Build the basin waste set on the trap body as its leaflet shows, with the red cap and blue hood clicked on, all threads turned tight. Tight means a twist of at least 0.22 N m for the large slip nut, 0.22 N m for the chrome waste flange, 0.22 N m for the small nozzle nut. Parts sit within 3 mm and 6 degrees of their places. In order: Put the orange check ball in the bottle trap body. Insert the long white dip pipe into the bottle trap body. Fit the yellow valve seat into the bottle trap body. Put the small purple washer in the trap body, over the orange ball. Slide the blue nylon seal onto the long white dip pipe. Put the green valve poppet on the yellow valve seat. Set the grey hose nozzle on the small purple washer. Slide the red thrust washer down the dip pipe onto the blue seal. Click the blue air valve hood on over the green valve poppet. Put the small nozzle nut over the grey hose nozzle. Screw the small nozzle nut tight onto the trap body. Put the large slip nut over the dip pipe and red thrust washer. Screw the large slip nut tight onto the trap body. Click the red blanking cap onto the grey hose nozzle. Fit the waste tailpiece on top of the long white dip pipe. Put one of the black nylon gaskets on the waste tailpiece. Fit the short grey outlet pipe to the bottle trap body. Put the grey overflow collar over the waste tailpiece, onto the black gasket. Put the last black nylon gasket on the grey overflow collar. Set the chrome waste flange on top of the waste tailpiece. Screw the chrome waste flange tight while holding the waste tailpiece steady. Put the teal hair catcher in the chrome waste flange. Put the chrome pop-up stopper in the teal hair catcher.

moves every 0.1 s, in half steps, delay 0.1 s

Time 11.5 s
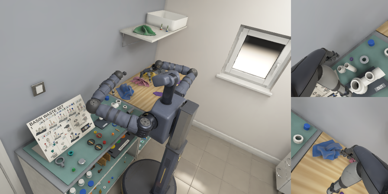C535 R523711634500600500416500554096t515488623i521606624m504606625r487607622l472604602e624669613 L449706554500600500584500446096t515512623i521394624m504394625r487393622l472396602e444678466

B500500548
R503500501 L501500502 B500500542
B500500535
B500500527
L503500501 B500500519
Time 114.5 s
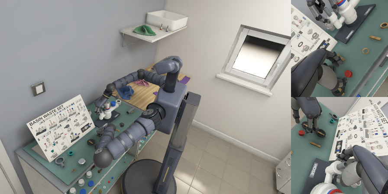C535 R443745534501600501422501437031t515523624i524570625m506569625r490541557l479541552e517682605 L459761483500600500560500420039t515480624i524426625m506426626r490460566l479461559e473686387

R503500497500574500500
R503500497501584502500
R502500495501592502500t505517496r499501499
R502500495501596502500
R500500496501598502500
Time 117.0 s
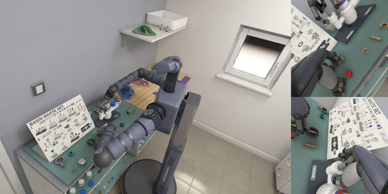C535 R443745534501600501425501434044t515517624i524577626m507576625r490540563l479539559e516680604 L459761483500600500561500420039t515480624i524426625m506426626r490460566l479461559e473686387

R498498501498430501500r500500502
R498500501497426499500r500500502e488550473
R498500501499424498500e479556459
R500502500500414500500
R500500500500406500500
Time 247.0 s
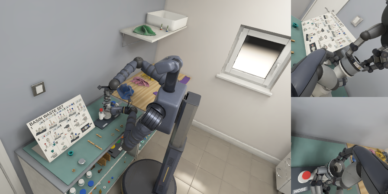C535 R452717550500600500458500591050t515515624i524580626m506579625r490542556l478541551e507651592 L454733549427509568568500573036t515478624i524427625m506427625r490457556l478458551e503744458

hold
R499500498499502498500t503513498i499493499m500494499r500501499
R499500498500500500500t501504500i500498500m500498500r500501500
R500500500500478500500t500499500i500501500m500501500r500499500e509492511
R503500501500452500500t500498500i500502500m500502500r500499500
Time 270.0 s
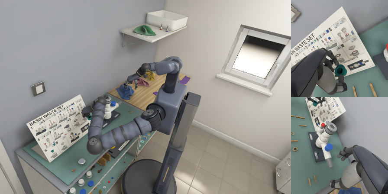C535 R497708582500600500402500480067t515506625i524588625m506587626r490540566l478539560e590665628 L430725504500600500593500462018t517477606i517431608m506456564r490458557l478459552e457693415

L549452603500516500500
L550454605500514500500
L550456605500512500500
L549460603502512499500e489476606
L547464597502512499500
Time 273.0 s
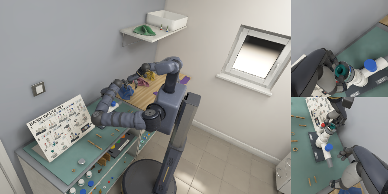C535 R497708582500600500402500480067t515506625i524588625m506587626r490540566l478539560e590665628 L452719549500600500584500445018t517477607i517431608m506456564r490458557l478459552e453691460

L500498500t500504501i500496500
L500488500t499505500i499495500
L500476500i499494500m500501504r500500503l500502502e495484498
L502470499i499496500m500500506r500501504l501502503e494478501
L502472499m500501507l501502503
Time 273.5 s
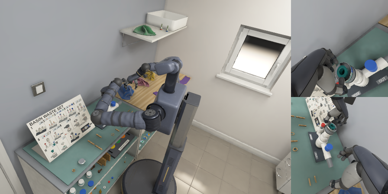C535 R497708583500600500402500480067t515506625i524588625m506587626r490540566l478539560e590665628 L452715549500600500583500444027t516483607i516424608m506457568r490459560l478460554e452688460

L500484500m500500506l501500505
Lr500500502
Lr500500502
Lr500500502
Lr500500502l500500501
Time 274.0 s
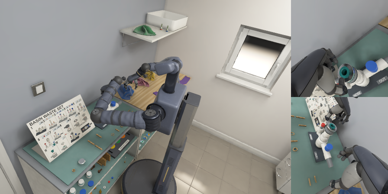C535 R497708583500600500402500480067t515506625i524588625m506587626r490540566l478539560e590665628 L452713549500600500583500444028t516483607i516424608m506457574r490459563l479461559e452687460

Lt501502504i500497506m500500505
Lt502509512i501488514m499495522r500501501
Lt501519516i503478515m498472543r500501501
Lt497525511i506478509m499448543
Lt499519504i505488503m500445526r500500501
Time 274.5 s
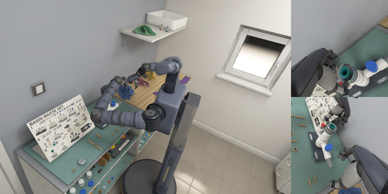C535 R497708583500600500402500480067t515506625i524588625m506587626r490540566l478539560e590665628 L452713549500600499583500444071t517501623i519401624m504431618r490460565l479461560e452687460

Lt500511500i505497501m502466507
Lt500504500i503497500m502484501
Lm501494500
Lt499500500
L498498496t499496501i500507501m500504500
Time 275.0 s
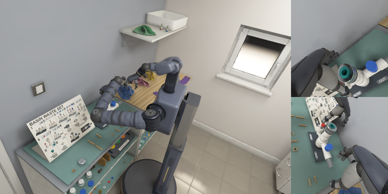C535 R497708583500600500402500480067t515506625i524588625m506587626r490540566l478539560e590665628 L452713549500600500583500444096t515512623i524394624m506394625r490460566l479461560e452687460

L489496485t500489501i500515501m500512500
L477492469500502500500t500489501i500514500m500512500
L465488448t500487500i500511500m500512500
L456486428502502499500t500488500i500505500m500512500
L451484408502504499500t500495500i500506500m500505500
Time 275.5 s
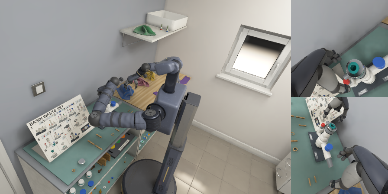C535 R497708583500600500402500480067t515506625i524588625m506587626r490540566l478539560e590665628 L445711539500600500582500443069t515495624i524413625m506411625r490460566l479461560e450687449

L450486391500504500500t500495500m500505500e500492384
L455490382500504500500t500496500i500502500m500501500e510490372
L460494378500504500500t500497500m500502500
L466502377498504501500t500497500i500502500m500502500
L471508375500504500500t499500500i500501500m500501500
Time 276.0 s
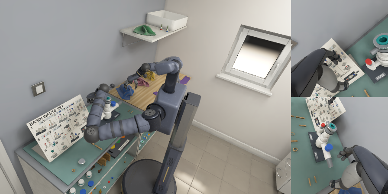C535 R497708582500600500402500480067t515506625i524588625m506587626r490540566l478539560e591665628 L433709507499600500580501440059t515490624i524416625m506416625r490460566l479461560e455686415

L476514375500506500500i499500500
L480520375499506498500t500501500i500499500
L485528375499506498500
L488536378500504500500
L492546381500504500500
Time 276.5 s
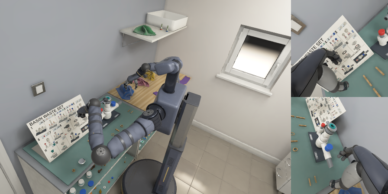C535 R497708582500600500402500480067t515506625i524588625m506587626r490540566l478539560e591665628 L428715473500600500577501436059t515490624i524416625m506416625r490460566l479461560e476681382

L496554385500504500500
L498566391500504500500
L500578399500504500500
L500592414500504500500
L503600430
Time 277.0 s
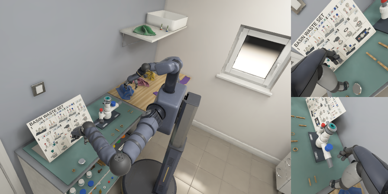C535 R497708582500600500402500480067t515506625i524588625m506587626r490540566l478539560e590665628 L428735444500600501574501433059t515490624i524416625m506416625r490460566l479461560e496668368

L502600451500502500500
L502592471
L501574488
L501554497
L500528500
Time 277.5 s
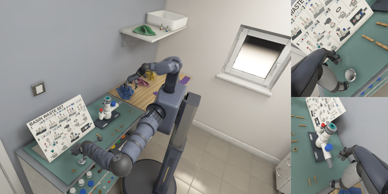C535 R497708582500600500402500480067t515506625i524588625m506587626r490540566l478539560e590665628 L429757437500600501573501432059t515490624i524416625m506416625r490460566l479461560e495671369

L500508500
hold
hold
L500520500
L502542499t500499500i500501500m500501500
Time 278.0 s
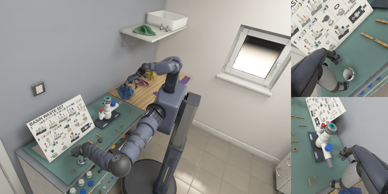C535 R497708582500600500402500480067t515506625i524588625m506587626r490540566l478539560e590665628 L429760437499600500573501432059t515490624i524416625m506416625r490460566l479461560e494673369

L502546499499500498500
L501538502
L500528500t500495500i500502500m500502500r500500499l500500499
L500516500t500497500i500503500m500504500r500499500l500501500
L500506500t500489500i500511500m500512500r500500501
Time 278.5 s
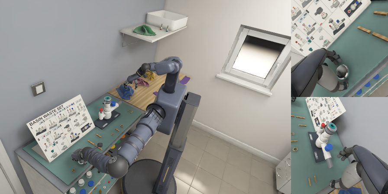C535 R497708582500600500402500480067t515506625i524588625m506587626r490540566l478539560e590665628 L429769437500600500573500432053t515487624i524419625m506419626r490460565l478461559e492677371

L500502500500498500500t500489500i500512500m500512500r500500501l501500500
Lt500489500i500512500m500511500
Lt500501500i500501500m500501500
L500500500500502500500t500496499i499501500m500502499r500500499
Lt501491498i499503499m500504498r500500497l500500498
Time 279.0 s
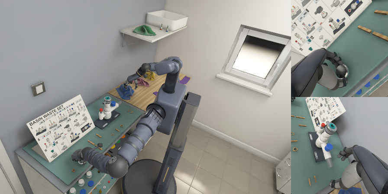C535 R497708583500600500402500480067t515506625i524588625m506587626r490540566l478539560e590665628 L429769437500600500573500432040t515482625i524427626m506428626r490460566l479461559e492678371

Lt501487498i499505499m500506498l500500497
Lt501489498r500500497
L500498500t500487498i499507499m500507498r500500497l501499497
L500488500r500500497
L500476500r500500497l501499498
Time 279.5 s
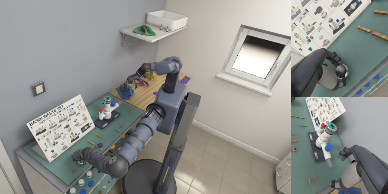C535 R497708582500600500402500480067t515506625i524588625m506587626r490540566l478539560e590665628 L429769437500600500573500432037t515480624i524428626m506428626r490460561l479460555e492677370

L501464502r500500497l500500498
L501454506
L506442522t501488498r500499497l500500498
L510432542
L516426568
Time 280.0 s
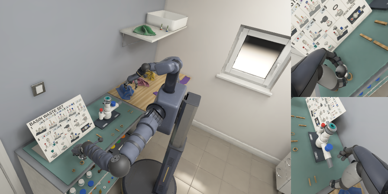C535 R497708582500600500402500480067t515506625i524588625m506587626r490540566l478539560e590665628 L430755441500600500573500432037t515480624i524428626m506428626r490459557l479460552e494672369

L518424588r500499499l500499499
L521428603e461530525
L523432608e447538538
L522436611r499499499e437544549
L525440612e427548566
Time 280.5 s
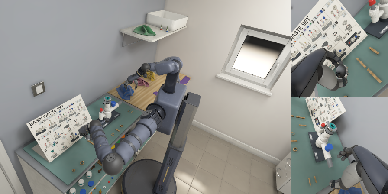C535 R497708582500600500402500480067t515506625i524588625m506587626r490540566l478539560e590665628 L436736469500600500573500432037t515481624i523428626m506428626r490458556l478459551e482681377

L526444614e421546582
L525446616e418540599
L525446616
L525448616
L525452618
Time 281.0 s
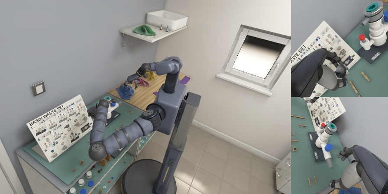C535 R497708582500600500402500480067t515506625i524588625m506587626r490540566l478539560e590665628 L442721500500600500573500432037t515481624i523428626m506428626r490458556l478459551e461691404

L525454618
L526454620e457486636
L528456619e468476633
L526460614
L524468606
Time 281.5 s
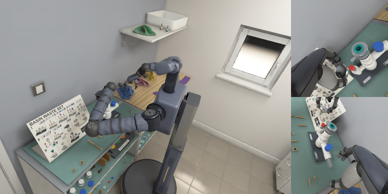C535 R497708583500600500402500480067t515506625i524588625m506587626r490540566l478539560e590665628 L449709533501600500573499432037t515481624i523428626m506428626r490458556l478459551e450687441

L519476590
L517488571
L512504545
L505516524
hold
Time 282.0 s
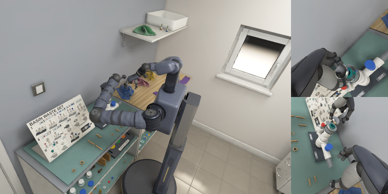C535 R497708583500600500402500480067t515506625i524588625m506587626r490540566l478539560e590665628 L452708550500600500573500432037t515481625i523428626m506428626r490458556l478459551e451685459

L500504500
hold
hold
L502506499
L501512497
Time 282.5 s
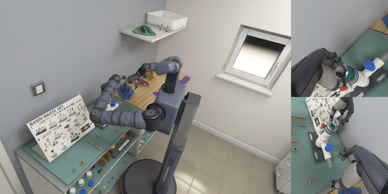C535 R497708583500600500402500480067t515506625i524588625m506587626r490540566l478539560e590665628 L452709550500600500573500432037t515481625i523428626m506428626r490458556l478459551e451686458

L501514497
L502512499
L500510500
L500510500
L500508500
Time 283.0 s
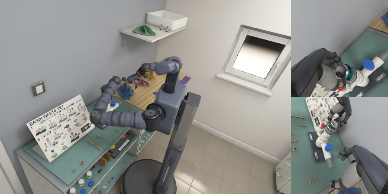C535 R497708583500600500402500480067t515506625i524588625m506587626r490540566l478539560e590665628 L452712550500600500573500432037t515481625i523428626m506428626r490458556l478459551e452688458

hold
hold
hold
L499502498
L499506498
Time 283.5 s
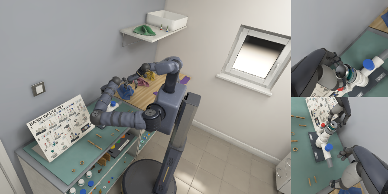C535 R497708583500600500402500480067t515506625i524588625m506587626r490540566l478539560e590665628 L452713550500600500573500432037t515481625i523428626m506428626r490458556l478459551e452689458

L500510500
L500510500t501491499i500505499m500505499r500499500
Lt500497500i500502500m500502500
L502500499500502500500t500501500i500499500m500499500r500501500
L502500499t500502500i500497500m500497500r500501500
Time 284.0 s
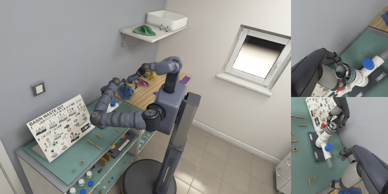C535 R497708583500600500402500480067t515506625i524588625m506587626r490540566l478539560e590665628 L452715550500600500573500432039t515482625i524428626m506428626r490458556l478459551e452690457

L500498500500504500500t500503500i500496500m500496500
L500480500t500504500i500496500m500495500
L500460496t500505500i500493500m500493500r500500503l500500503
L502444481500502500500t500503500r500501504l500501503e491468489
L503436463500506500500r500501507l500501504e488462473
